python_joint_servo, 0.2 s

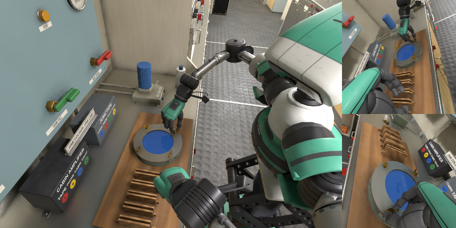R joints 86 70 -90 126 80 -47 3, 418 -132 60, 0 0 -100, 57 82 0, 1, tips 34 35 124, 20 58 127, 6 43 74, -10 40 66, -21 39 59. L joints 83 93 -58 127 119 -71 -28, 364 254 220, 0 0 -100, -46 89 0, 25, tips 15 -27 124, 23 -67 126, 6 -68 125, -10 -40 66, -22 -39 59. Torso joints 257. Base. Camera 366 493 722, 8 -73 -68, -99 -14 4
right.servo_j([1.497, 1.215, -1.573, 2.202, 1.389, -0.821, 0.048])
right.gripper.move(0.001)
right.move_thumb(0.034, 0.035, 0.124)
right.move_index(0.020, 0.058, 0.127)
right.move_middle(0.006, 0.043, 0.074)
right.move_ring(-0.010, 0.040, 0.066)
right.move_little(-0.021, 0.039, 0.059)
left.servo_j([1.449, 1.624, -1.020, 2.215, 2.069, -1.240, -0.481])
left.gripper.move(0.025)
left.move_thumb(0.015, -0.027, 0.124)
left.move_index(0.023, -0.067, 0.126)
left.move_middle(0.006, -0.068, 0.125)
left.move_ring(-0.010, -0.040, 0.066)
left.move_little(-0.022, -0.039, 0.059)
torso.move(0.257)
base.move(0.000, 0.000, 0.000)

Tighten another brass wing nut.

right.servo_j([1.491, 1.221, -1.573, 2.248, 1.237, -0.851, 0.287])
right.gripper.move(0.000)
right.move_thumb(0.034, 0.053, 0.118)
right.move_index(0.020, 0.048, 0.124)
right.move_middle(0.006, 0.044, 0.074)
left.servo_j([1.449, 1.622, -1.021, 2.213, 2.068, -1.240, -0.480])
left.move_index(0.024, -0.067, 0.125)
left.move_ring(-0.010, -0.041, 0.065)
left.move_little(-0.021, -0.039, 0.059)
